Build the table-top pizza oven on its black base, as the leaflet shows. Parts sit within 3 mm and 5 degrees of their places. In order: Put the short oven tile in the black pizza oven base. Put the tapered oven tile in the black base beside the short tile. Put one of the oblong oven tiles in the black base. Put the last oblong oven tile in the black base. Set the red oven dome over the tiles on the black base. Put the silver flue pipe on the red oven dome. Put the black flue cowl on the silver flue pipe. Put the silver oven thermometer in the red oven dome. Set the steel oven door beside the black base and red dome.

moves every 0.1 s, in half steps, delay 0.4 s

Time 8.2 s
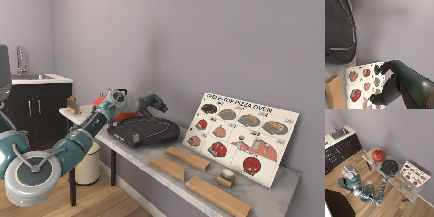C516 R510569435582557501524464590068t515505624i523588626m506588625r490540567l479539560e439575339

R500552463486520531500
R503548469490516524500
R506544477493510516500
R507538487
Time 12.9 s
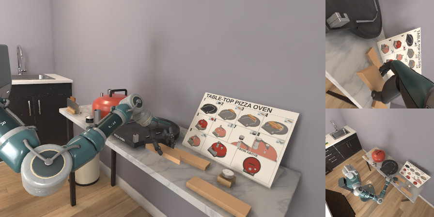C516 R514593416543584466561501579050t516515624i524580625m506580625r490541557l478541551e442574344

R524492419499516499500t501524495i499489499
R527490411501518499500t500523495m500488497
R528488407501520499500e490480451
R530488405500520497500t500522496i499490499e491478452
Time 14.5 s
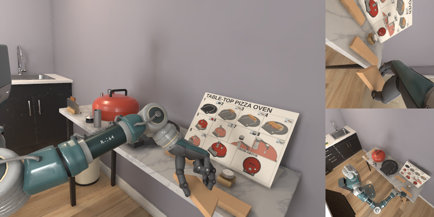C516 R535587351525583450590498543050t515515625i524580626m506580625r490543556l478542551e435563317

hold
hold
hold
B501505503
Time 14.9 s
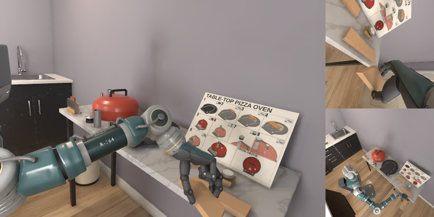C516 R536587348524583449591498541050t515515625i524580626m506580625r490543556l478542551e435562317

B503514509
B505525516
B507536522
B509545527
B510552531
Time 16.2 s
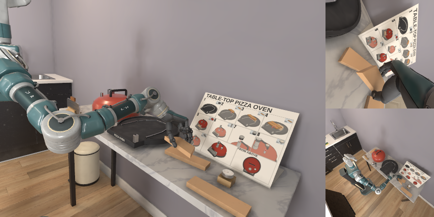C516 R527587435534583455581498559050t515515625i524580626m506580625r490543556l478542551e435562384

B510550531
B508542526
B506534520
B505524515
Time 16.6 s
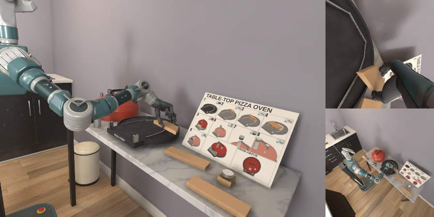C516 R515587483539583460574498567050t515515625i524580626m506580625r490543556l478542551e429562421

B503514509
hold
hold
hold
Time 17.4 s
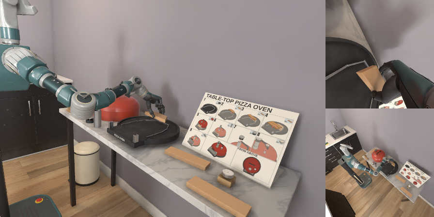C516 R504587510542583463569498573050t515515625i524580626m506580625r490543556l478542551e423562443

hold
hold
R496512499
R494526497
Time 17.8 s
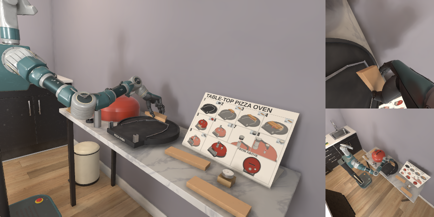C516 R504587511542583463569498573050t515515625i524580626m506580625r490543556l478542551e423562443

R496530499
R499522499
R497510500
hold
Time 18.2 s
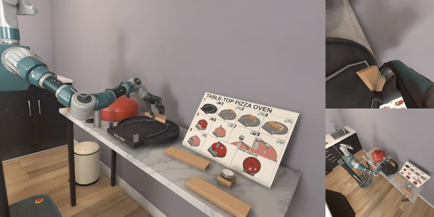C516 R504590511542583463569498573050t515515625i524580626m506580625r490543556l478542551e422563443

hold
hold
R494508497
R492518497500500497500
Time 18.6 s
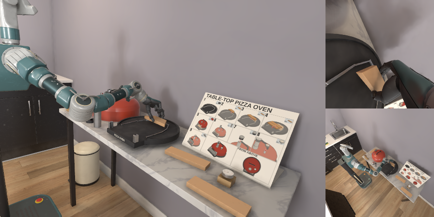C516 R504593511542583463569498573050t515515625i524580626m506580625r490543556l478542551e421564443

R493518499
R496510501
R496508501
R497506500
R497502500
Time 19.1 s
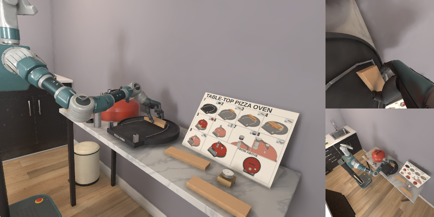C516 R503596510542582463569498573050t515515625i524580626m506580625r490543556l478542551e421565442

hold
hold
hold
hold
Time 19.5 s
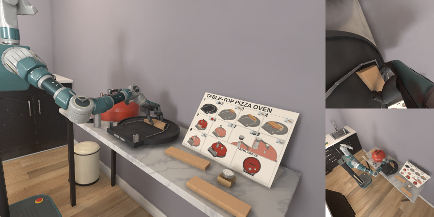C516 R503598510543582463569497573050t515515624i524580626m506580625r490543556l478542551e420566442

R496500499t500516497i500492499m500491498
Rt500506500i500497500m500497500
Rt500499500i500501500m500501500
Rt501499500i500502500m500501500
Rt501499500i500502500m500502500
Rt501498500i500502500m500502500
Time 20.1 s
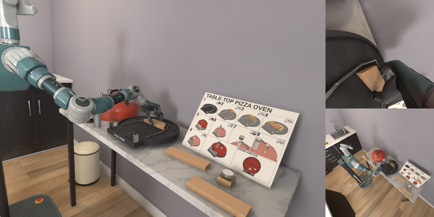C516 R503599510543582463569497573051t514514625i524580626m506581625r490543556l478542551e420566442

Rt500494500i500505500m500505500r500499501l500499501
Rt500495500i500504500r500498504
Rt500497500i500502500m500502500r500499504l501498505
Rm500499500r500499507l501499504
Ri500499500m500499500l501498504
Rr500499505l500500504
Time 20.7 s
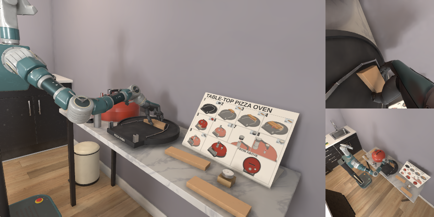C516 R503599510543582463569497573061t515510625i524585626m506585625r490542557l478541551e420566442

Rr500500502l500500504
Rr500500502l500500502
R497496500500500497500l500500501
R497496500504500493500
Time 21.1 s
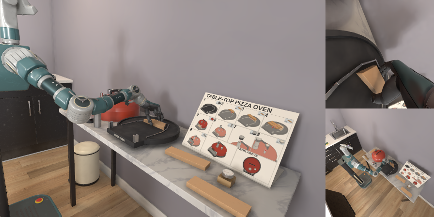C516 R503599510543582463569497573063t515508625i524586626m506586625r490540564l479539556e420566442

R496494499511500489500
R494492497516500484500
R493490496518500482500
R492492497518500482500
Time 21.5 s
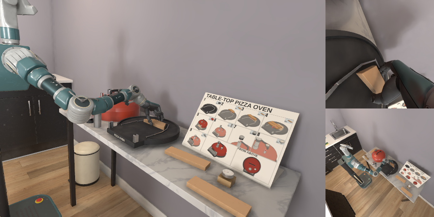C516 R503598510544582463569496573063t515508625i524585626m506586625r490540566l478539559e420566442

R494492500517498483500
R506494508510500490500
R514498517504500496500
R518498521501500499500
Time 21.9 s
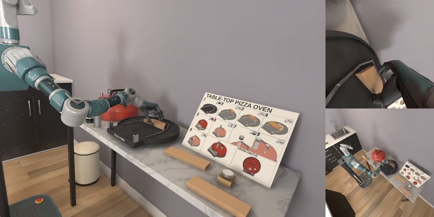C516 R503597510555580474567477571063t515508625i524585626m506586625r490540566l478539559e416568435

R516498518t501502500
R511498514
R507498513
hold
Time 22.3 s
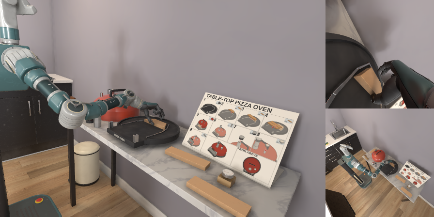C516 R506596513558578478565471570064t514507624i524585626m506586625r490540566l478539559e416570437

R499496501t501504500
R490484493
R482466484t501506500
R479444482
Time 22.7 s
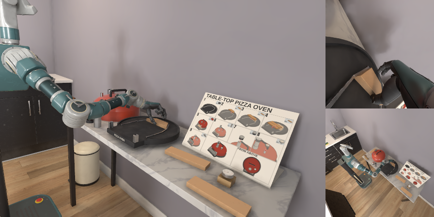C516 R508596515558578478566471570065t515505624i524585626m506586625r490540566l478539559e417571441

R483436486t499500500
R490454493t499498500
hold
hold
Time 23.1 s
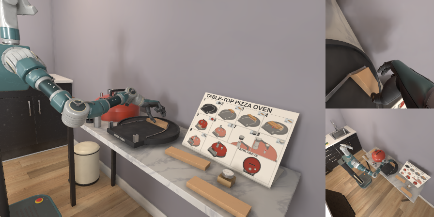C516 R506592513558578478565471570061t516510624i524585626m506586625r490540566l478539559e417569438

hold
R497498500
R497492500e503488497
R497482500e503478497
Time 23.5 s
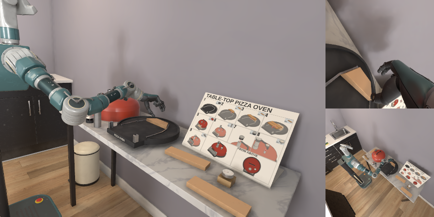C516 R505584512558578478565471570062t515509624i524585626m506586625r490540566l478539559e418566435

R497470500e501470499
R497460500e500464500
R497452500e500458500
R496446499e500456500
R496448499e500456500
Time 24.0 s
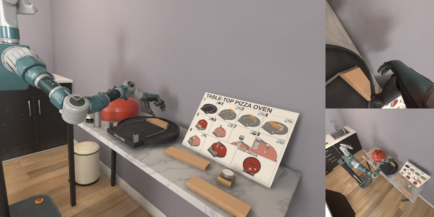C516 R505582512558578478565471570062t515509624i524585626m506586625r490540566l478539559e418562435

R497452500e500456500
R497456500e500456500
R497456500e500456500
R497456500e500456500
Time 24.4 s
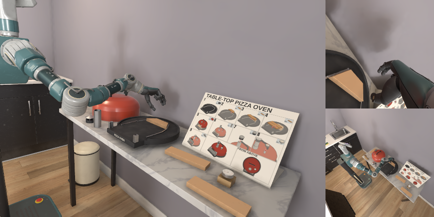C516 R504571512558578478565471570062t515509624i524585626m506586625r490540566l478539559e418552435

R497454500e500456500
R497454500e500456500
R497456500e500456500
R497458500e500458500
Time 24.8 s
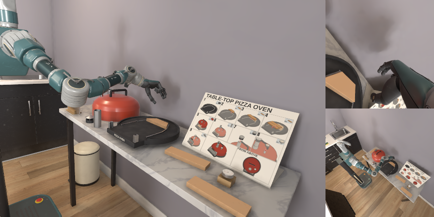C516 R505562512558578478565471570062t515509624i524585626m506586625r490540566l478539559e418543435

R497458500e500460500
R496458499e500460500
R496458499e500460500
R497456500e500460500
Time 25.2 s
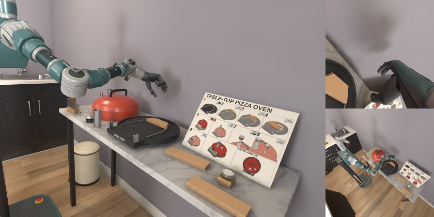C516 R505553512558578478565471570062t515509624i524585626m506586625r490540566l478539559e418533435

R497458500e501460501
R496460501e500460500
R496466501e497462500
R497472500e497466500
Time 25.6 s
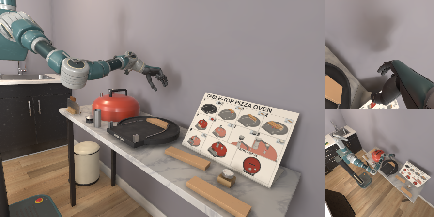C516 R505544512558578478565471570062t515509624i524585626m506586625r490540566l478539559e418525435

R496484499e499480499
hold
hold
hold
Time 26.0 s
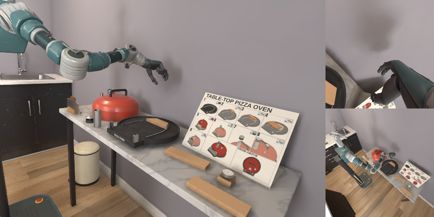C516 R505536512558578478565471570062t515509624i524585626m506586625r490540566l478539559e418516435

hold
R480502517494492500500t500497500i500503500m500503500
R463510537490484499500
R443518557487476499500t500497500
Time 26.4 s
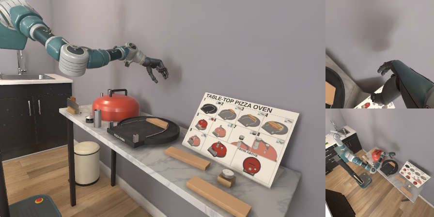C516 R505535512558578478565471570062t515509624i524585626m506586625r490540566l478539559e418516435

R431520569486472500500
R424518576486470500500
R424516576487468501500
R422518578489468500500
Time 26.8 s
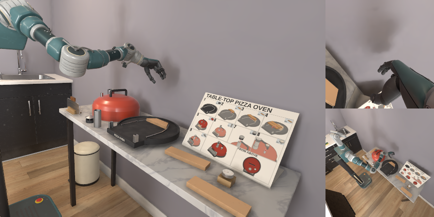C516 R500537517560577479560474576066t515506624i524588626m506588625r490540566l478539559e418516436

R425518578490468499500
R424518579490468499500
R424518579493466499500
R425520578493466499500
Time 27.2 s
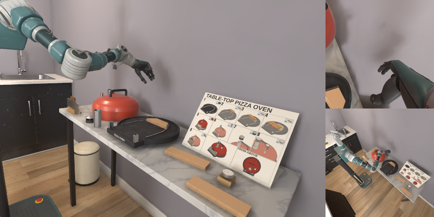C516 R482541536565575487538484591068t515505624i524588626m506588625r490540566l478539559e418520442

R426518576493468499500
R425516578496468499500
R424518576497468497500
R424518574497466497500
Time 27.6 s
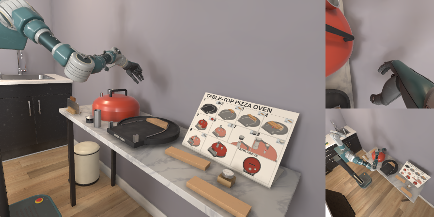C516 R469545552568574497517489598068t515505624i524588626m506588625r490540566l478539559e418523448

R422516572499466499500e500502542
R422514572500466497500
R419516569500466497500
R415516568501466499500
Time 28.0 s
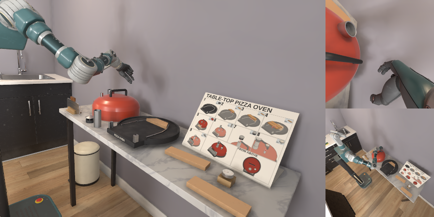C516 R451550571568572512489493599068t515505624i524588626m506588625r490540566l478539559e417527460

R414516564503468500500
R411516561503468500500
R410518557501468499500
R407516551504466499500
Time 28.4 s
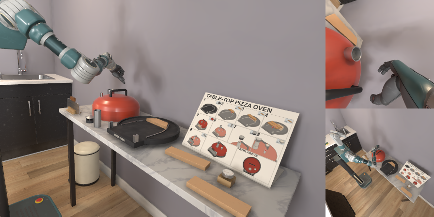C516 R434554587564571529464494593068t515505624i524588626m506588625r490540566l478539559e416528470

R404516542504468501500
R405528535501470501500
R412544531497474503500
R429568525490484504500
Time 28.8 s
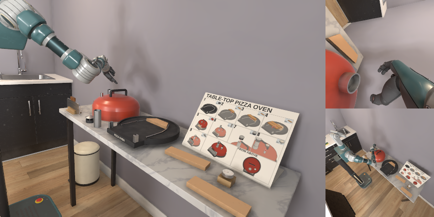C516 R417557599557570543446493584068t515505624i524588626m506588625r490540566l478539559e414529477

R445586524486492506500
R452596523483494506500
R458596523483496506500
R469586520486498503500
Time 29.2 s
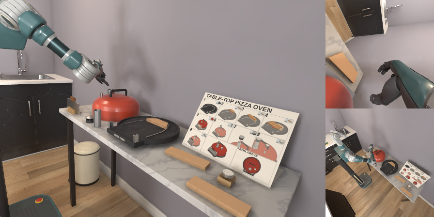C516 R396567608545572552429493570068t515505624i524588626m506588625r490540566l478539559e410531487

R483574517489500503500
R497554514
R504536510
R503518506
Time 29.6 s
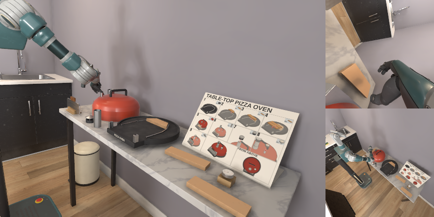C516 R388586612541579545427498569068t515505624i524588626m506588625r490540566l478539559e404533495

hold
hold
hold
hold
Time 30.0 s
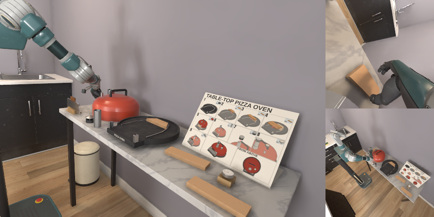C516 R388597615540581542427500569068t515505624i524588626m506588625r490540566l478539559e399534501

hold
R497502497499500499500
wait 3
R504514504501500501500
R513530510
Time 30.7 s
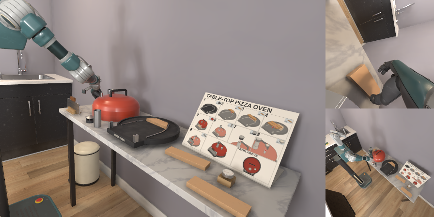C516 R388597615540581542427501569068t515505624i524588626m506588625r490540566l478539559e398534501

R516536516
R514532517
R513526516500500500500
R508520511
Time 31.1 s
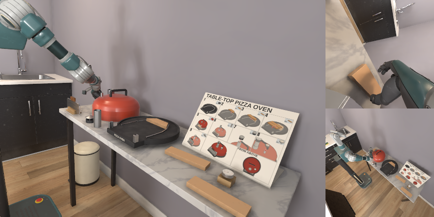C516 R389600615540581542427500569068t515505624i524588626m506588625r490540566l478539559e398534502

R503510506
hold
hold
R499502499t500503500i500498500m500497500
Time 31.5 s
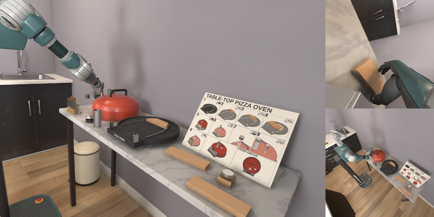C516 R393607619540582542427500569068t515505624i524588626m506588625r490540566l478539559e394531509

Rt500509500i500492500m500492500
Rt500511500i500489500m500488500
Rt500505500i500489500m500495500
Rt500498500i501496500m500495500
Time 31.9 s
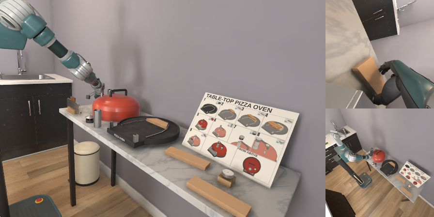C516 R393607619539581543427499569067t515506624i523589626m506588625r490540566l478539559e394531510

Ri501495500m500500499
Rt501508500i500497500m500496499r500500499
Rt502526496i500488498m500488497r500500497l501500498
Rt503542489i499480496m499480494
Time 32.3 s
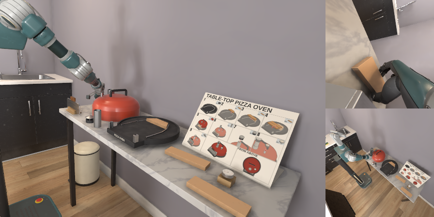C516 R393607620539581543427499569055t515511624i523581626m506580626r490540566l478539559e394531510

Rt504543486i499478495m499478493r500500497l501501497
R496498496t503541487i499478495m499477493r500500497
R494482494t503536490i499480496m500479494r500500497l501500498
R493462493t502531492i499483497m500482495r500500497l500500498
R483442486t500524495i499487498m500486497r500500497l500500498
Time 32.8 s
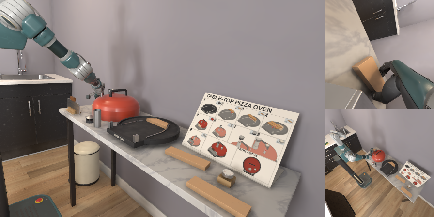C516 R393607620539581543427499569049t515515624i523579625m506579625r490540563l479539557e394531510

R473436476t499518497i499491499m499490498l500500498
R475446475t499513498i499493499m499492499r500501497l500501498
R482460482t499510499i499495500m499493499l500501498
R489480492t499510499l500501498
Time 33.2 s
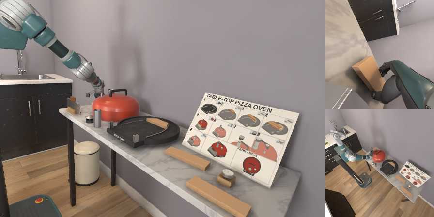C516 R392601618540582542427500569049t516514625i524579625m507578625r490540560l479540554e398531506

R494492497t499515498i500492499m500491498r499501499l500501499
Rt500523496i499489498m500487497
Rt500526495i499488498m500486496r499502499
R497494497i499488498
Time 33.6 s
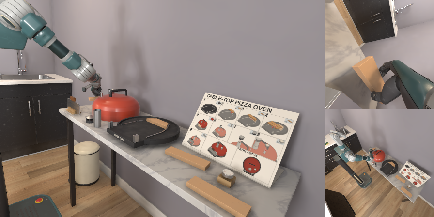C516 R388593614540581542427500569051t516513625i523579626m506578625r490541557l478541552e402532500

R503474492500504500500
R511450483500508500500
R520426472500510500500t500524496i499489499m499488497
R527410465500512500500
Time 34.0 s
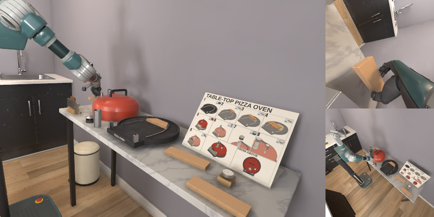C516 R388592614540582542427499569050t515513624i524578625m507578625r490543556l478542551e402532500

R530402462499514499500
R533404459499516499500t500522496i499490498l500500499
R542418449500522500500m500489497
R554434438500526500500t500519497i498490498m501492498
